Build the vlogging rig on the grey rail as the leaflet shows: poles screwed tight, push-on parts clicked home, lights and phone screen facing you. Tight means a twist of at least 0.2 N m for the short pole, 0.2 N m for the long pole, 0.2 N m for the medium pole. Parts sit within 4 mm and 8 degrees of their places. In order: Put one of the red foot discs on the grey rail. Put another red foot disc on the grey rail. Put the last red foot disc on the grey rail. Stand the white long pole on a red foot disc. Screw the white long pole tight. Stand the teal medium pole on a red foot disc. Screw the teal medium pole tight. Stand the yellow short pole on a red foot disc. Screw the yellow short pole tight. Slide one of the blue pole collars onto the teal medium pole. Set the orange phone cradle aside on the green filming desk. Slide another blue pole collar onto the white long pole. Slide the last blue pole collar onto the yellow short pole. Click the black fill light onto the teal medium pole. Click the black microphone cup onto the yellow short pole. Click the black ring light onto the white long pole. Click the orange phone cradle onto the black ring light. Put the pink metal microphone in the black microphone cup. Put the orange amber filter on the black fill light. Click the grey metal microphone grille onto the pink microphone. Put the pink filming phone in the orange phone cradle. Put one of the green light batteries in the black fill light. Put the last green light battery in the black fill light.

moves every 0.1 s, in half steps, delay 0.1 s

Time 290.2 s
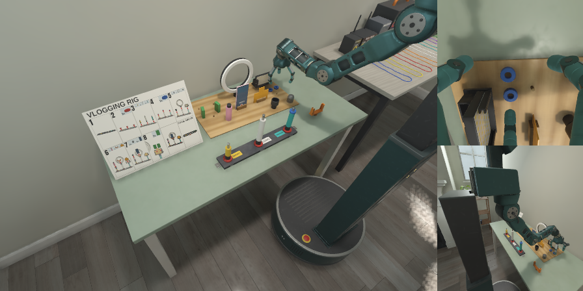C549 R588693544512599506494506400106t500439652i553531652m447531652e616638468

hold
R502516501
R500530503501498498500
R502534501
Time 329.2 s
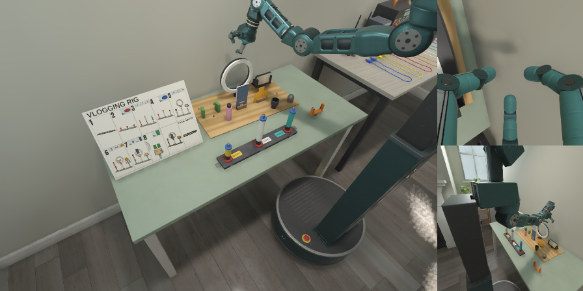C549 R526644542473579555517448584043t500470652i526515653m474515652e588611481

R564532529471568515500
R561536524470568514500
R559538517468568512500
R557544510467568511500
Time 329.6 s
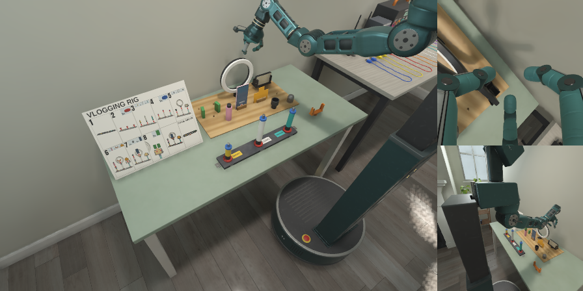C549 R540651548491589544564471571043t500470652i526515653m474515652e595614486

R557552504465566510500
R559558499465566510500
R561564494467568511500
R558568494468564509500
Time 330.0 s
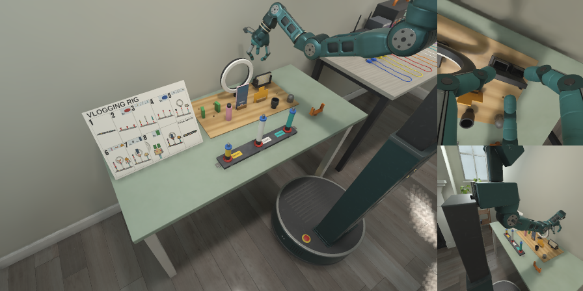C549 R553663548501598521593491535043t500470652i526515653m474515652e603619488

R549572498469558508500
R533566502479542506500
R516554503489522504500
R503532503496508502500
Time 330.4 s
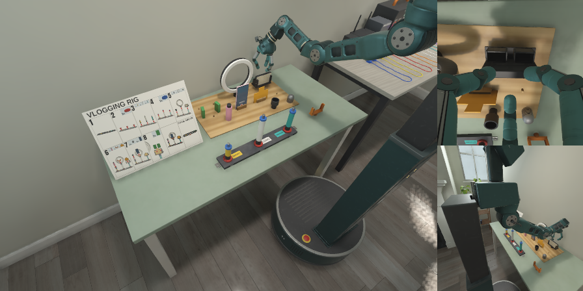C549 R562678547500600501600500499043t500470652i526515653m474515652e611626488

R500512500
hold
hold
R500518500500500497500
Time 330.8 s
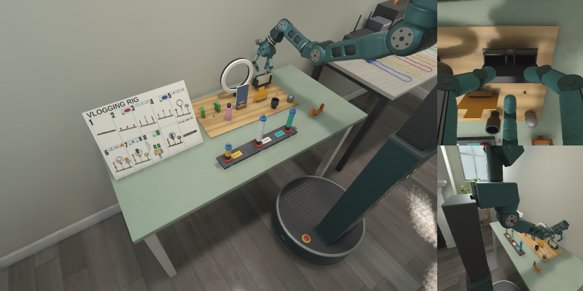C549 R562681547500600500600500497043t500470652i526515653m474515652e611626489

R500536500
R500536500
R500528500500498500500
R502514501
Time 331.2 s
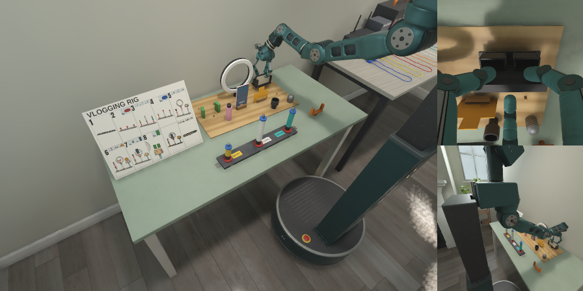C549 R563688547501600500600499497043t500470652i526515653m474515652e611626489

R502504501
hold
Rt500503500i497498500m502499500
Rt500505500i495497500m504497500
Rt500505500
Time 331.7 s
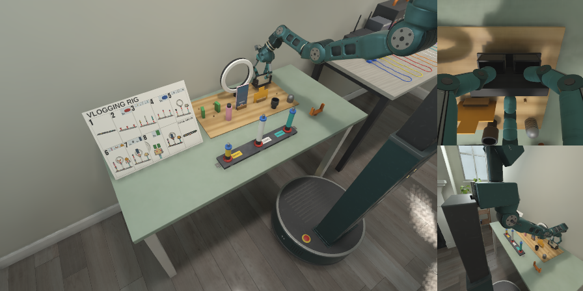C549 R563689547501600500600499497042t500470652i525515653m474515652e611625489

Rt500505500i495497500m504497500
Rt500505500i495497500m504497500
Rt500505500i495497500m504497500
Rt500505500i495497500m504497500
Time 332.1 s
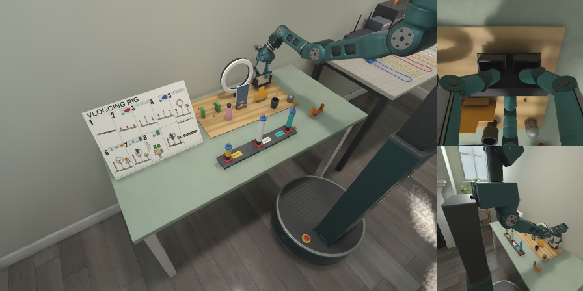C549 R563689547501600500600499497030t500477652i519511653m480512653e611625489

Rt500505500i495497500m505497500
Rt500505500i495497500m502499500
Rt500505500i499499500m500500499
Rt500506500i500500499m500500499
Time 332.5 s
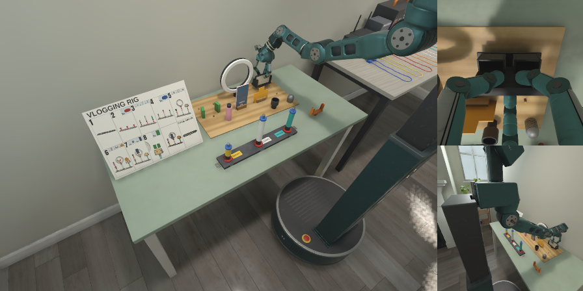C549 R563689547501600500600499497020t500482653i515509653m482510653e611625489

Rt500506499
Rt500501499i497499499m502499499
Rt500515491i478488487m522487487
Rt500529480i463478469m539478469
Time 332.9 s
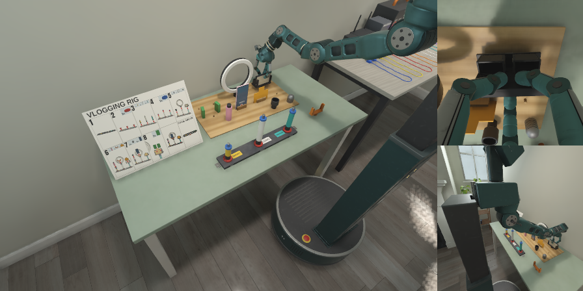C549 R563689547501600500600499497018t500487653i514508652m481511653e611625489

Rt500537469i458476453m547473451
R500496500t500532473i462478456m547473453
R497482500
R497468500t500529475i463479457
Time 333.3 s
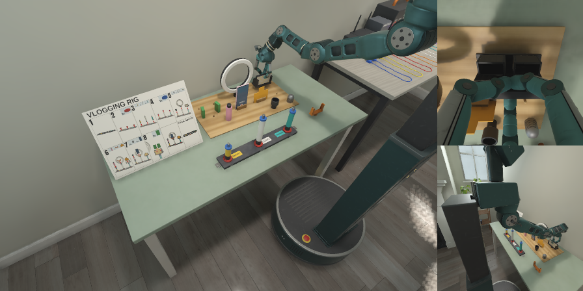C549 R563689547501600500600499497006t500494648i506503649m481511652e611625489

R499462502
R501462498502500501500
R507462485506502502500
R515460471512504505500
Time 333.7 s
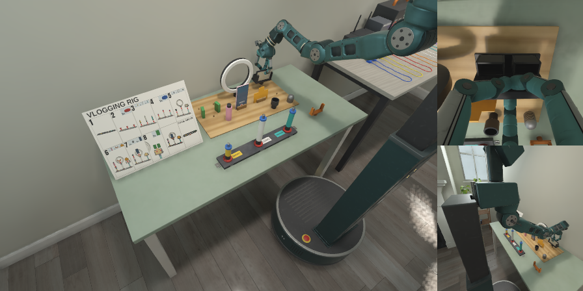C549 R563682548501600501600499498006t500495648i506503649m481511652e611626489

R519462453518506507500
R521462442520508507500
R521462430520508507500
R515460415520508507500
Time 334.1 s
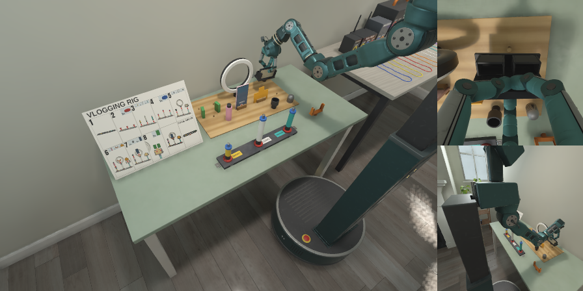C549 R566673539496599513600505493006t500495648i506503649m481511652e616642477

R510464403517510504500
R505474396511508502500
R499486394
R491502394497500497500
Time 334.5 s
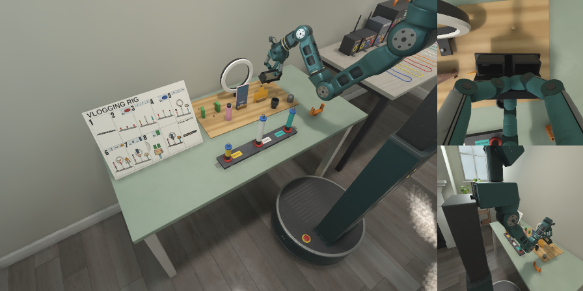C549 R569666515493596526599510488006t500495648i506503649m481511652e621655456

R488514397491498495500
R496522398485494493500
R509528404481490491500
R531534416475484492500
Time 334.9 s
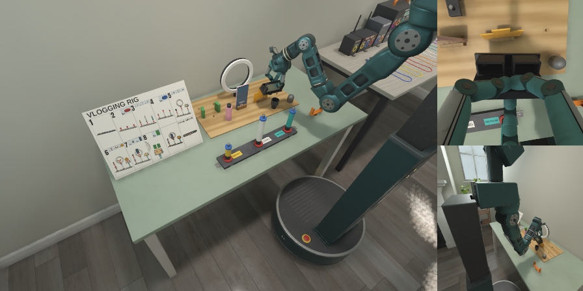C549 R568669495496598521599506489006t500495648i506503649m481511652e622659448

R545536433474482493500
R545530454478486494500
R535520472484490497500
R518508489
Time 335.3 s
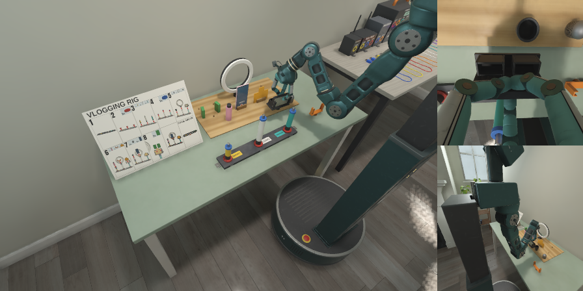C549 R576676480500600504600500500006t500495648i506503649m481511652e629662442

hold
hold
hold
R500496500
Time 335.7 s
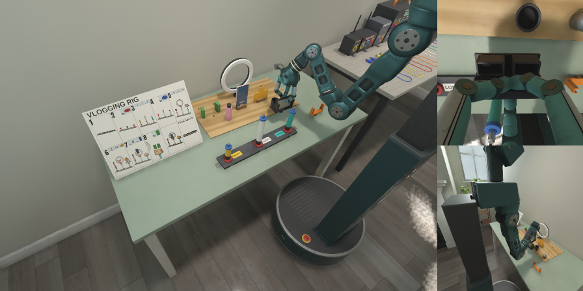C549 R578677478500600500600500502006t500495648i506503649m481511652e630662441

R500486500e499486502
R500474500e500472500
R500464500e500462500
R501456498e497458503
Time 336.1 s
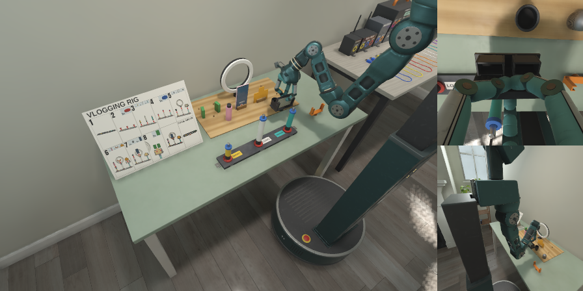C549 R578674478500600500600500502006t500495648i506503649m481511652e630659441

R500448500e495456506
R500450500e495456506
R500456500e497458503
R500460500e499460502
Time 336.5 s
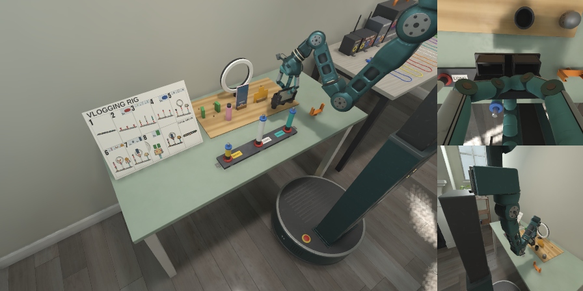C549 R578664478500600500600500502006t500495648i506503649m481511652e629650442

R500462500e500460500
R500460500e500460500
R500462500e500460500
R500460500e499460502
